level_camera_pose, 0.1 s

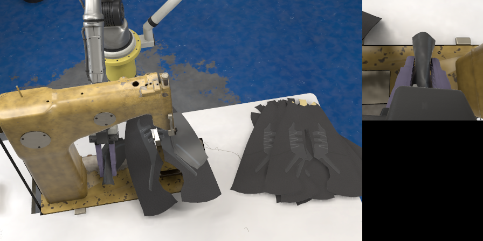R -261 1200 689, 4 76 -65, -100 0 -7, 24. Camera 2036, -3 81 59, 100 4 0
R435800422504576435400500493024

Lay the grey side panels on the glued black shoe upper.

R434799424504577437400500493023
